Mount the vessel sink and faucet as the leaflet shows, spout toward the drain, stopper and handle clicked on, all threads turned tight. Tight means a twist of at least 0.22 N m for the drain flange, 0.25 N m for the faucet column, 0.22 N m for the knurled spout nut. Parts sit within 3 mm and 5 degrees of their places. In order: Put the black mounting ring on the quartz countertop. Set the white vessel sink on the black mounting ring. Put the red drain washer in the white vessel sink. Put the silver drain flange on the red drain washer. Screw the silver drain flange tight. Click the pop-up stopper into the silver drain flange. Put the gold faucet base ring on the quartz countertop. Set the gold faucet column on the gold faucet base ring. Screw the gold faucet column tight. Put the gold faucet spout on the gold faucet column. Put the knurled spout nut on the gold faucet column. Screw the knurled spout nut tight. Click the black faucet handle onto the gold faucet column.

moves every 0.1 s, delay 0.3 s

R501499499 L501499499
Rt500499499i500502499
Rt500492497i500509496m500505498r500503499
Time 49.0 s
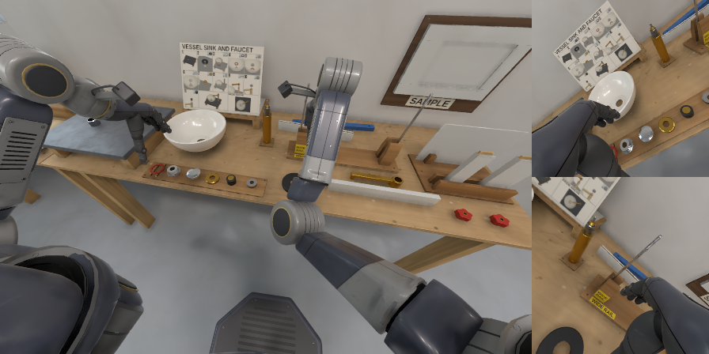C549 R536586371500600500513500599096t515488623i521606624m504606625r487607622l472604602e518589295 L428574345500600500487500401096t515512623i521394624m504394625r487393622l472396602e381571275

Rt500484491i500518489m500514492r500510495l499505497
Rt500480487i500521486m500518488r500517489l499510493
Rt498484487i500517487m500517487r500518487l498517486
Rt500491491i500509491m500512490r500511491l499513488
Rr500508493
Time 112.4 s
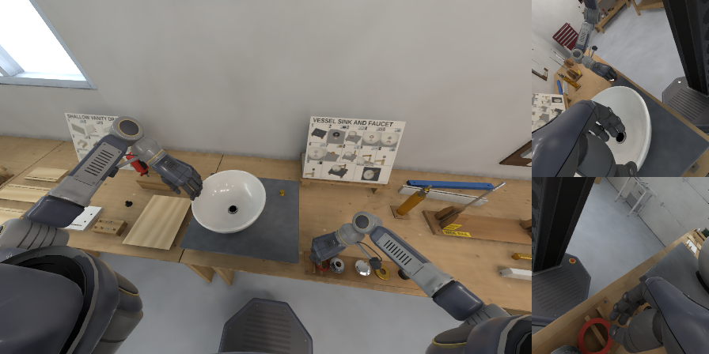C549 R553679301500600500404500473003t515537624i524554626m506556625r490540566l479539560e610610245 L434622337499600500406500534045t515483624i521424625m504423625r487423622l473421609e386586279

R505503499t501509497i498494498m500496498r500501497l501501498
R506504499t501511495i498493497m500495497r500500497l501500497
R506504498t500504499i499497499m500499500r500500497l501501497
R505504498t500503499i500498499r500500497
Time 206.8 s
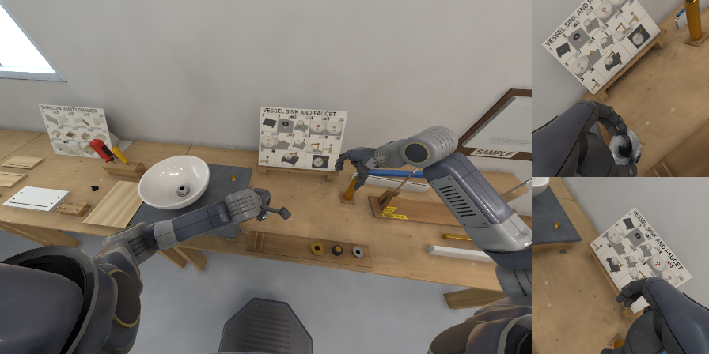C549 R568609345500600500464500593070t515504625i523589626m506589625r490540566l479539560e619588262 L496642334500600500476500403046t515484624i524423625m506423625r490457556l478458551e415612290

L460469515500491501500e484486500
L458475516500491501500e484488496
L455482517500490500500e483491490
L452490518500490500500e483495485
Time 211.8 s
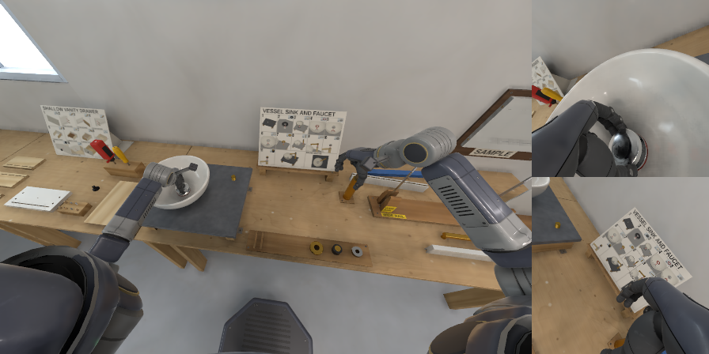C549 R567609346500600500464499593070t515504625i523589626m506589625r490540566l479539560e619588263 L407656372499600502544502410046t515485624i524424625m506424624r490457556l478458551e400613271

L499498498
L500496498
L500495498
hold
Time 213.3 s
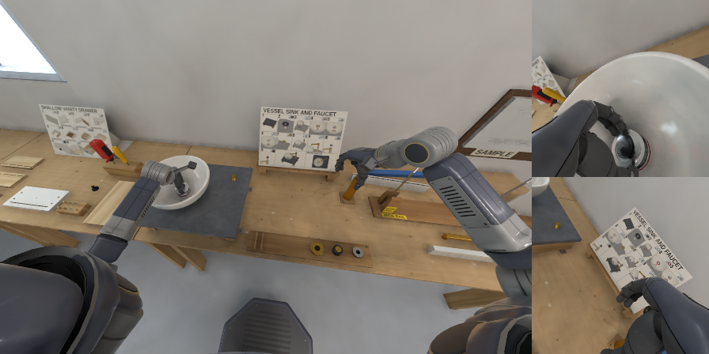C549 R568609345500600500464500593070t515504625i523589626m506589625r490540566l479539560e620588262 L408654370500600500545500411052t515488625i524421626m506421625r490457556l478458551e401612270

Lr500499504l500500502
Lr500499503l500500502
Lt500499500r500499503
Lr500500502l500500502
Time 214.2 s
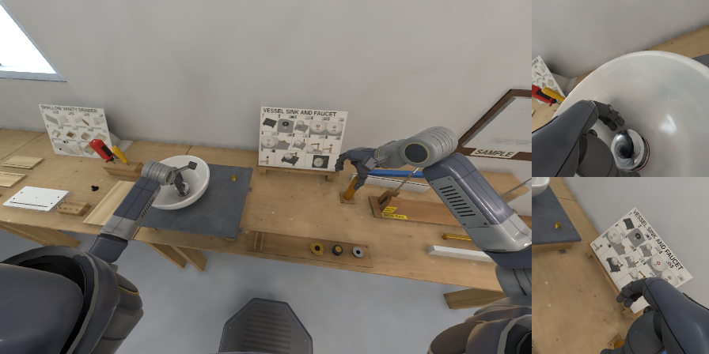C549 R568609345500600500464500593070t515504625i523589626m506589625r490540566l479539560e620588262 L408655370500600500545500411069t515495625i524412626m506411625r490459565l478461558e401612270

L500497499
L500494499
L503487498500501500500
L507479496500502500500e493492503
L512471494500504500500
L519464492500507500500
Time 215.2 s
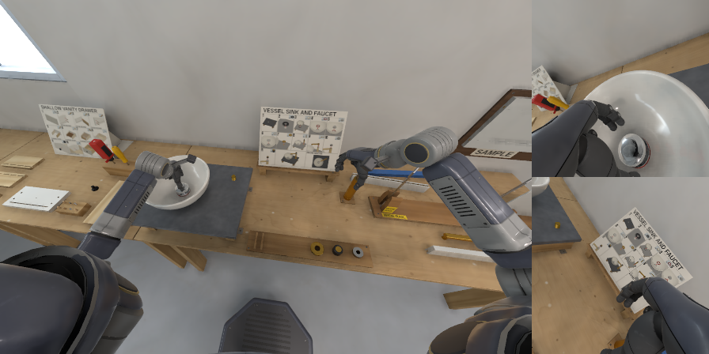C549 R568609345500600500464500593070t515504625i523589626m506589625r490540566l479539560e620588261 L413642368500600500539500408069t515495625i524412626m506412625r490460566l479461560e398609271

L536470486500510500500e498490514
L539479484500510500500e502493514
L543488483500511500500e505497513
L547494482500511500500e508500514
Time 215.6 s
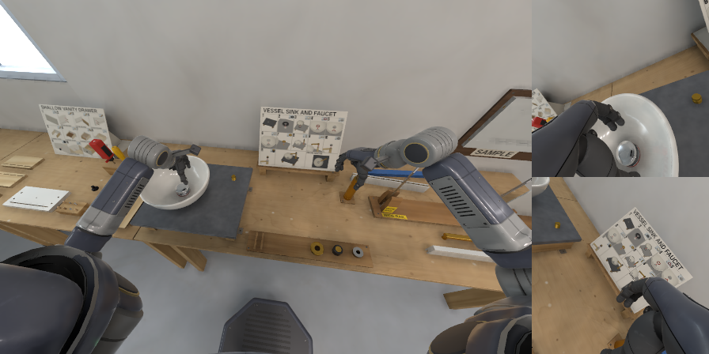C549 R568609345500600500464500593070t515504625i523589626m506589625r490540566l479539560e620588262 L426624363500600501524501403069t515495625i524412626m506412625r490460566l479461560e395603275

L549499481499510500500e510501517
L549500481500510500500e512502518
L548499481500511499500e514501519
L548499481500511499500e516500521
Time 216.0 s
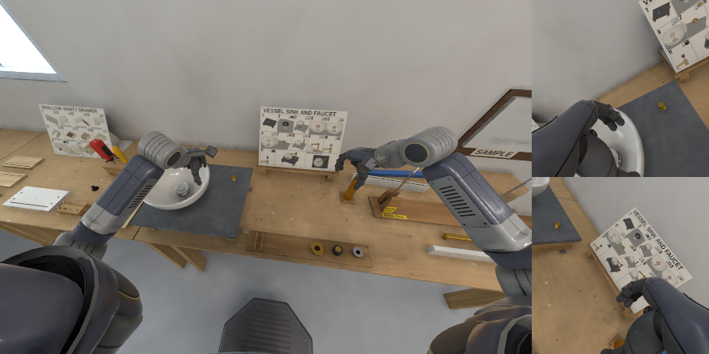C549 R568609345500600500464500593070t515504625i523589626m506589625r490540566l479539560e619588262 L445618356500600501508501400069t515495625i524412626m506412625r490460566l479461560e396602280

L548502481500510500500e518500521
L547506481500510500500e520501520
L546511482500511500500e520504517
L544517483500511499500e520508512
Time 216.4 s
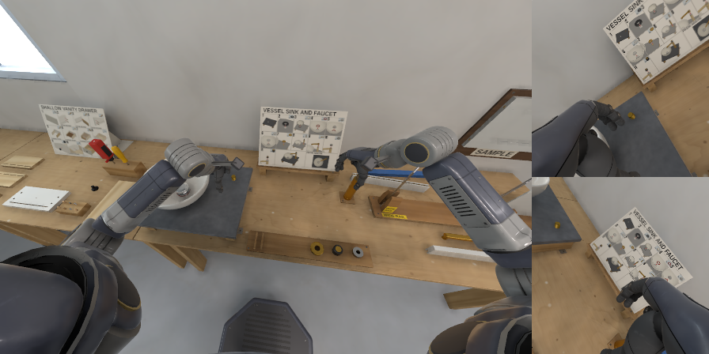C549 R568609345500600500464500593070t515504625i523589626m506589625r490540566l479539560e619588262 L467618348500600501492501400069t515495625i524412626m506412625r490460566l479461560e402602288

L542522484500510499500e520510508
L541526483500511500500e520510506
L540528483500511500500e520510504
L540528484500510499500e520510504
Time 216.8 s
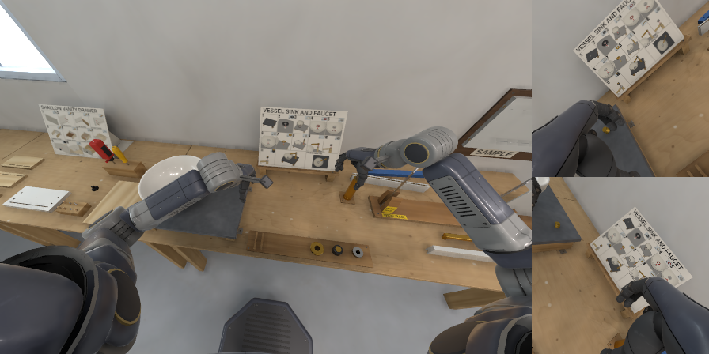C549 R568609345500600500464500593070t515504625i523589626m506589625r490540566l479539560e619588262 L487623340500600501476501403069t515495625i524412626m506412625r490460566l479461560e411604296

L540528484501510499500e521509505
L540528484501511499500e523508505
L540528484500511499500e524507504
L540528484500510499500e526506504
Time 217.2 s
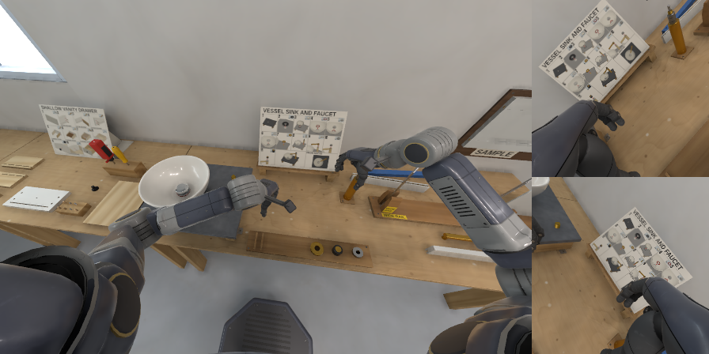C549 R568609345500600500464500593070t515504625i523589626m506589625r490540566l479539560e619588262 L506635334500600500460500408069t515495625i524412626m506412625r490460566l479461560e420608299

L540527484501510500500e527505504
L540528484500510500500e528504504
L540528484500510499500e528503504
L540528484500511499500e529503503
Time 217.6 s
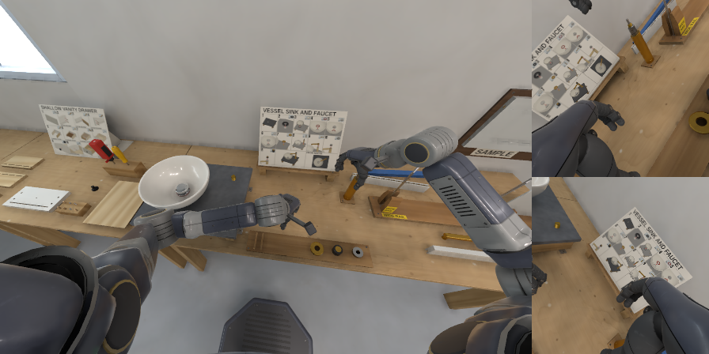C549 R568609345500600500464500593070t515504625i523589626m506589625r490540566l479539560e619588262 L524648327501600501446501416069t515495625i524412626m506412625r490460566l479461560e431611301

L537526485500510499500e529501502
L533522487501508499500e527500501
L525517490501507499500
L516511494500505499500
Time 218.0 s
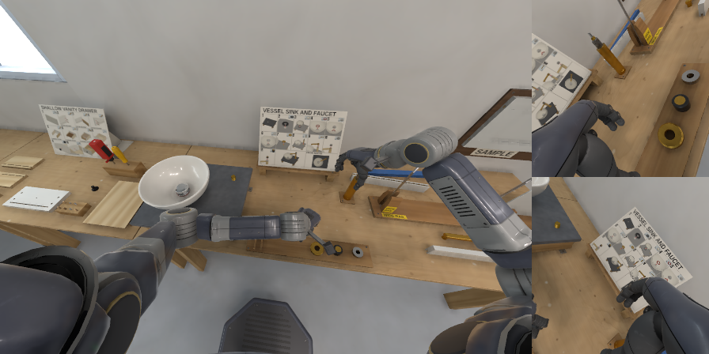C549 R568609345500600500464500593070t515504625i523589626m506589625r490540566l479539560e619588262 L540659321500600501435501424069t515495625i524412626m506412625r490460566l479461560e445613303

L508505497
hold
hold
L499499499
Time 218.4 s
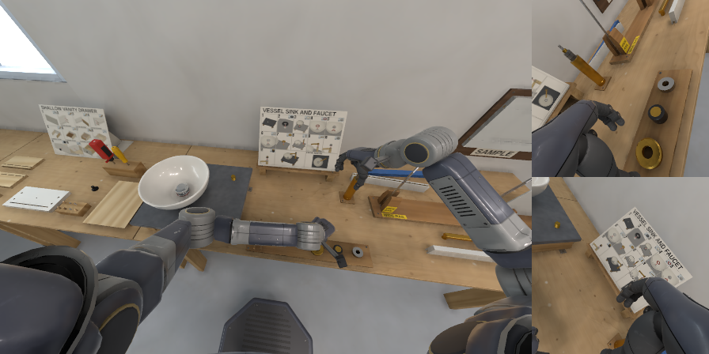C549 R567609345500600500464500593070t515504625i523589626m506589625r490540566l479539560e619588262 L553669316500600501426501433069t515495625i524412626m506412625r490460566l479461560e454613303

hold
L499502499
L499508500
L499516500
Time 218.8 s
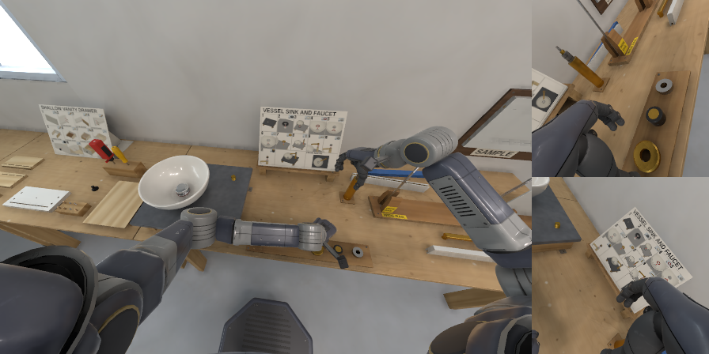C549 R567609345500600500464500593070t515504625i523589626m506589625r490540566l479539560e619588262 L555670315501600501425501434069t515495625i524412626m506412625r490460566l479461560e455613303

L499525499
L499529499e503505494
L499528499e504504495
L499523500e504504494
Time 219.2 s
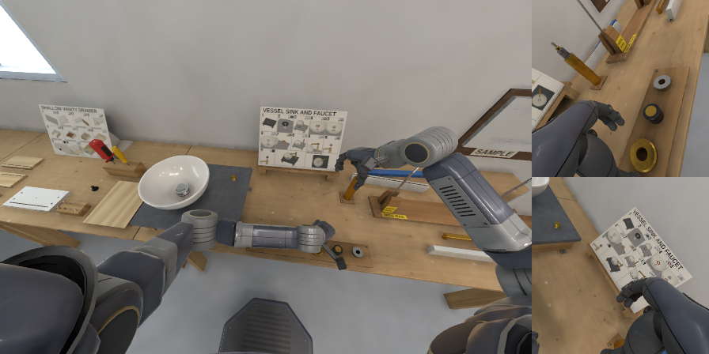C549 R567609345500600500464500593070t515504625i523589626m506589625r490540566l479539560e619588262 L555675315501600501425501434069t515495625i524412626m506412625r490460566l479461560e455614301

L499518499e504504495
L499512499
L499507499
hold
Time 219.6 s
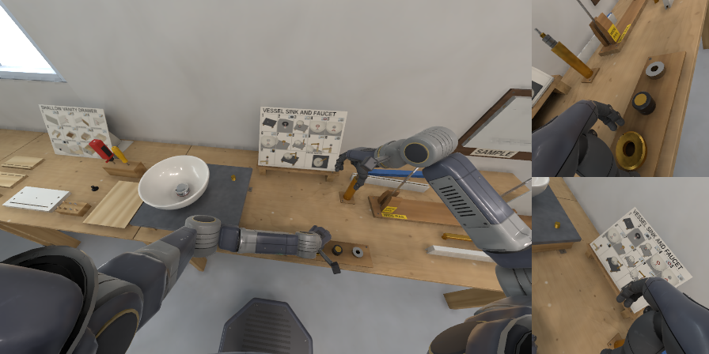C549 R567609345500600500464500593070t515504625i523589626m506589625r490540566l479539560e619588262 L555687315501600501425501434069t515495625i524412626m506412625r490460566l479461560e457616298

Li500500499
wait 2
Lt500499500
Lt500496500i500506500m500505500
hold
Lt500495500i500506500m500505500
Lt500495500i500506500m500505500
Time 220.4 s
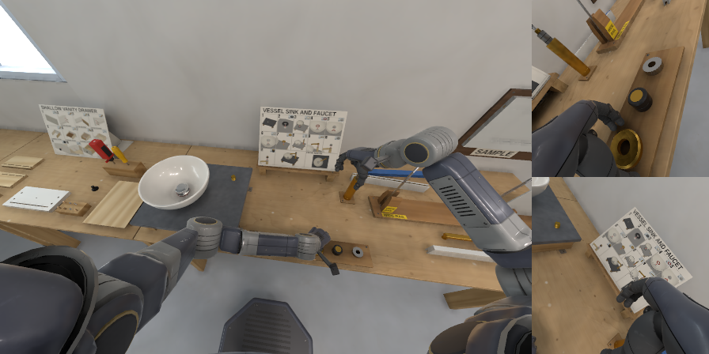C549 R567609345500600500464500593070t515504625i523589626m506589625r490540566l479539560e619588262 L555689315501600501425501434069t515495625i524412625m506412625r490460566l479461560e458617298

Lm500505500
Lt500495500i500505500m500505500
Lt500495500i500505500m500505500
Lt500495500i500505500m500505500
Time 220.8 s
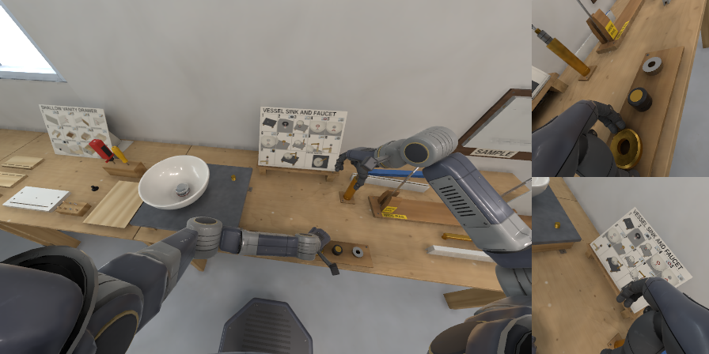C549 R568609345500600500464500593070t515504625i523589626m506589625r490540566l479539560e619588262 L555689315501600501425501434059t515493624i524419625m506418625r490460566l479461560e458617298

Lt500499500i500499500m500505500
Lt500497500i500501500m500501500
Lt501491500i499503500m500503499r500500499l500500498
L499501499t501484499i499507499m500505498r500500497l500500497
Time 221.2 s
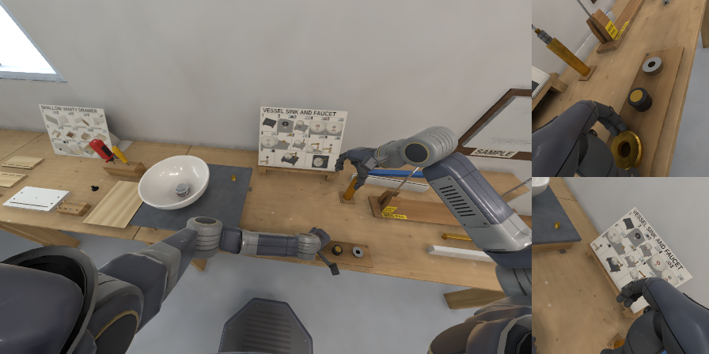C549 R567609345500600500464500593070t515504625i523589626m506589625r490540566l479539560e619588262 L555689315501600501425501434052t515491624i524424625m506424626r490460566l479461560e458617298

Lt501483498m500506498l501500497
Lt501483498i500507499m500507498r500500497l501500497
Lt501483498r500500497
Ll500500498
Li499507499r500500497l500500498
L499499500
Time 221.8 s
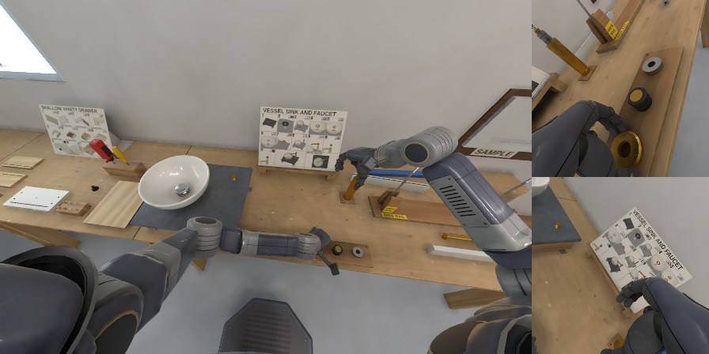C549 R568609345500600500464500593070t515504625i523589626m506589625r490540566l479539560e619588262 L555689315501600501425501434049t515489624i524425625m506425625r490460563l479461556e458617298

L499498500r500499497l500499498
R499499499 L499495499
L499492499
L499489499r499499499l500499499
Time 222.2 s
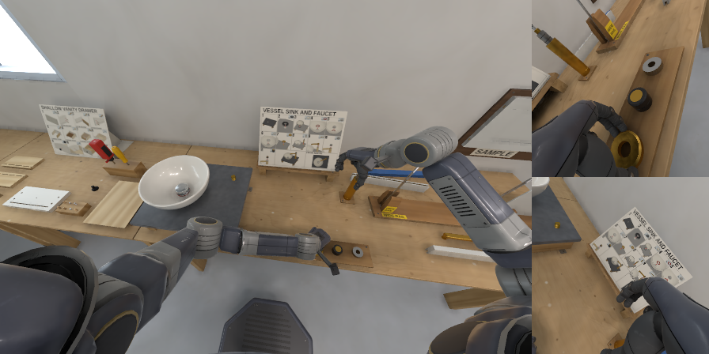C549 R568609345500600500464500593070t515504625i523589626m506589625r490540566l479539560e619588262 L555689315501600501425501434049t515489624i524425625m506425625r491460559l479461554e458617298

L499484500
L499482500
L499483499r500499499l500499499
L499488499
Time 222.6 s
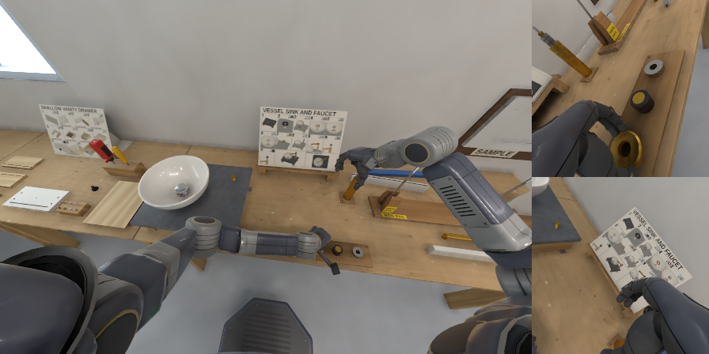C549 R568609345500600500464500593070t515504625i523589626m506589625r490540566l479539560e619588262 L555687315501600501425501434049t515489624i524425625m506425625r490459557l479460552e457617298

L499494499
hold
hold
hold
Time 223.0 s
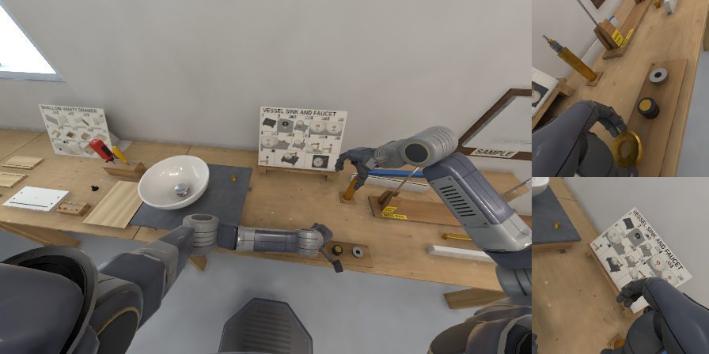C549 R568609345500600500464500593070t515504625i523589626m506589625r490540566l479539560e619588262 L555680315501600501425502434049t515489624i524425625m506425625r490458556l478458551e456616299

L495498503500499500500e497497503
L489496508500498500500e491497503
L480493515500496500500e483499502
L472491521500494500500e476500501
L465488527500492500500e472499500
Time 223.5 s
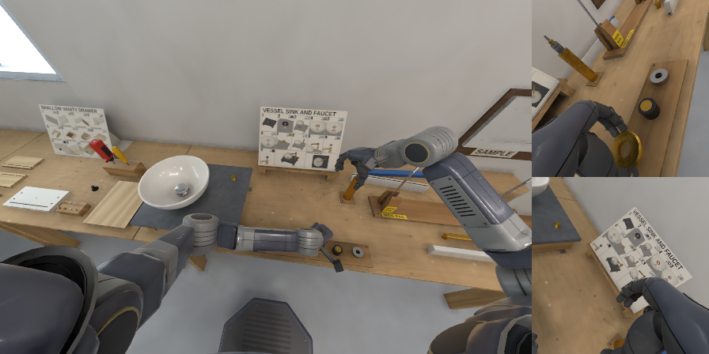C549 R568609345500600500464500593070t515504625i523589626m506589625r490540566l479539560e619588262 L554680316501600501426501433049t515489624i524425625m506425625r490458556l478458551e455615300

L461487531500491500500e470498500
L460486532500491500500e470496499
L460486532500491500500e472495499
L460486532500491500500e473494499
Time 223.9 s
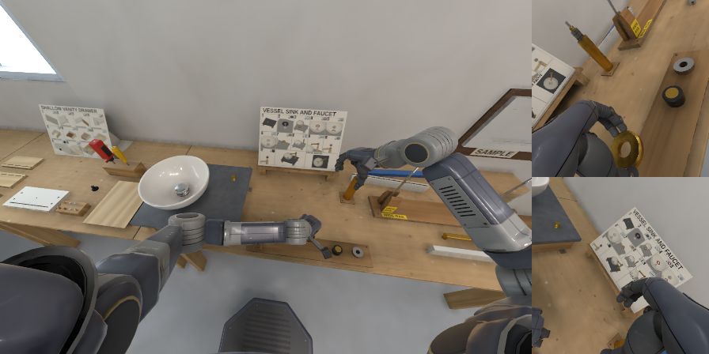C549 R568609345500600500464500593070t515504625i523589626m506589625r490540566l479539560e619588262 L543676325501600501432502427049t515489624i524425625m506425625r490458556l478458551e445615300

L459487532500491500500e475493499
L459486532500491500500e477492499
L460486532500490500500e480491499
L460486532500490501500e482491500
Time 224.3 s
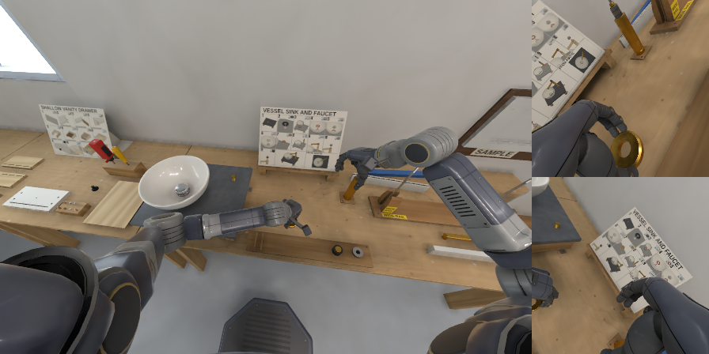C549 R568609345500600500464500593070t515504625i523589626m506589625r490540566l479539560e619588261 L526670340502600501443502418049t515489624i524425625m506425625r490458556l478458551e432613299

L460487532500491501500e483490501
L460487532500491500500e484490501
L460486532501491500500e485489501
L460486532501491500500e487488502
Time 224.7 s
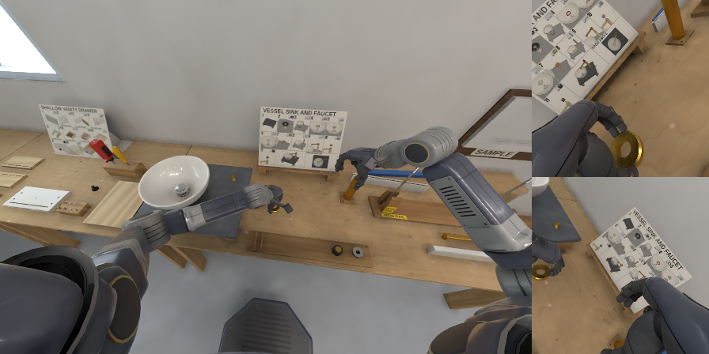C549 R568609345500600500464500593070t515504625i523589626m506589625r490540566l479539560e619588261 L510665352501600501454502411049t515489624i524425625m506425625r490458556l478458551e423610298

L460486532500490500500e489488503
L460486532500490500500e491488504
L460486532500491500500e492488505
L460486532500491501500e494487506
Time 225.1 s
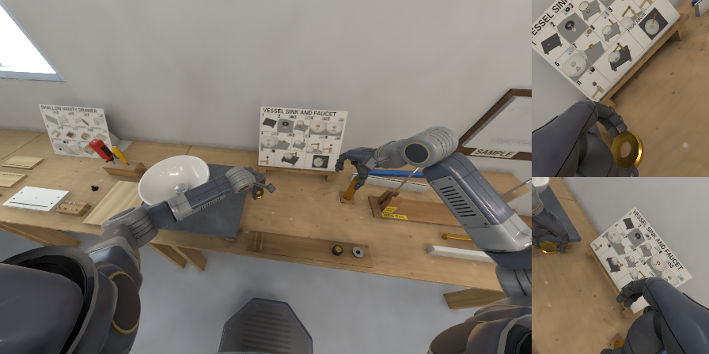C549 R568609345500600500464500593070t515504625i523589626m506589625r490540566l479539560e619588261 L491659369501600502468502405049t515489624i524425625m506425625r490458556l478458551e416605298

L461487531500491501500e496487507
L465487528501492500500e498488507
L470489523501493500500e499489507
L479492516500495500500
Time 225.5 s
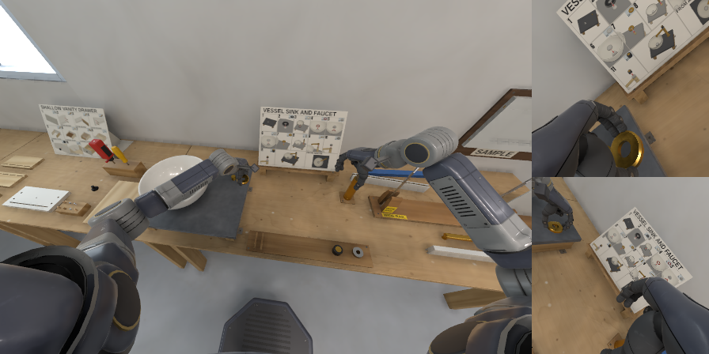C549 R568609345500600500464500593070t515504625i523589626m506589625r490540566l479539560e619588261 L473653384500600501482501402049t515489624i524425625m506425625r490458556l478458551e412600300

L487495509500497500500
L494497504
hold
hold
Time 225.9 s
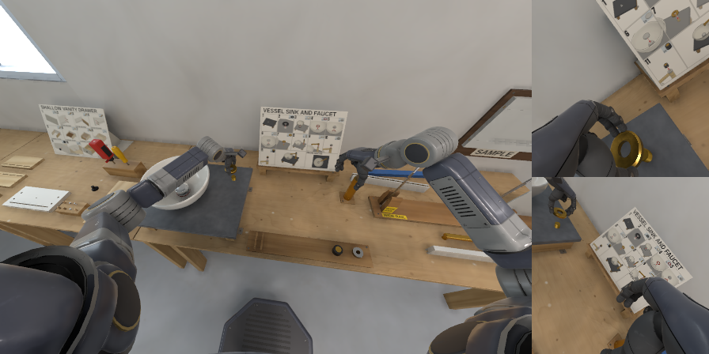C549 R568609345500600500464500593070t515504625i523589626m506589625r490540566l479539560e620588261 L460649394501600501492501400049t515489624i524425625m506425625r490458556l478458551e411595303

L500499498
L500500498
L501505498
L504511497
L506518495500500499500
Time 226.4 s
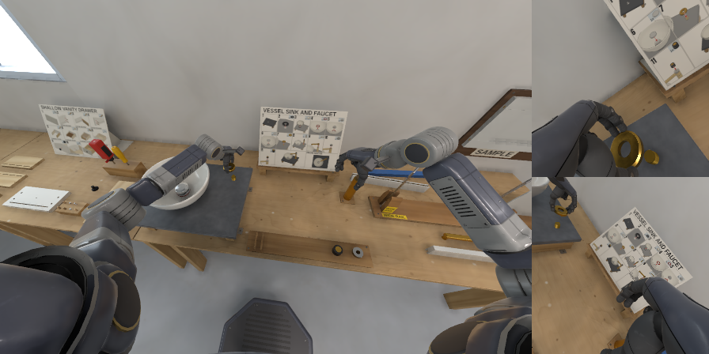C549 R568609345500600500464500593070t515504625i523589626m506589625r490540566l479539560e619588261 L458648396500600502494502400049t515489624i524425625m506425625r490458556l478458551e411595303

L507522494
L505520495t502484499i499508499m500507499r500499499
L503514497500500500500
L501511499
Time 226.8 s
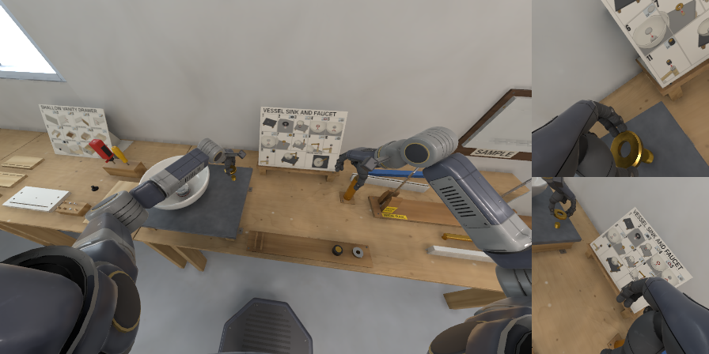C549 R568609345500600500464500593070t515504625i523589626m506589625r490540566l479539560e619588261 L460653395501600501494501400049t515489624i524425625m506425625r490458556l478458551e412597302

L499511499
L499512499
L500513499e504501502
L500509499
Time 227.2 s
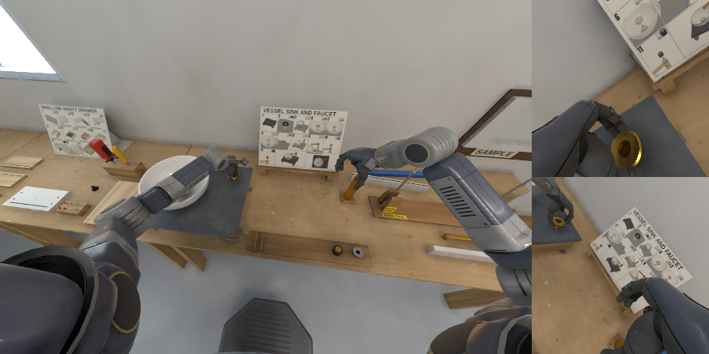C549 R568609345500600500464500593070t515504625i523589626m506589625r490540566l479539560e619588261 L462661394501600501494501400049t515488625i524425625m506425626r490457556l478458551e415601301

L500505499
hold
hold
hold
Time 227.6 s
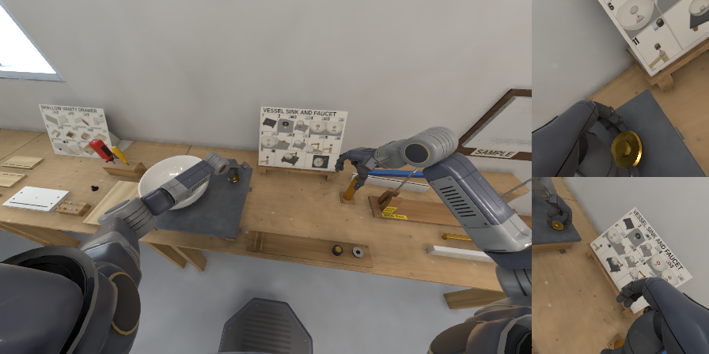C549 R568609345500600500464500593070t515504625i523589626m506589625r490540566l479539560e619588261 L462666394501600501494501400049t515488625i524425625m506425626r490457555l478458551e416602301

hold
R503499503500502500500t500504500i500497500m500496500 L499500499t501488499i499506499m500505499
R508499507500504500500m500495500 Lt500496500i500502500m500502500
R516499514500507500500t500504500i500497500m500495500 Lt500501500i500499500m500499500
R523500521500510500500t500504500i500497500m500496500 Lt500502500i500498500m500498500
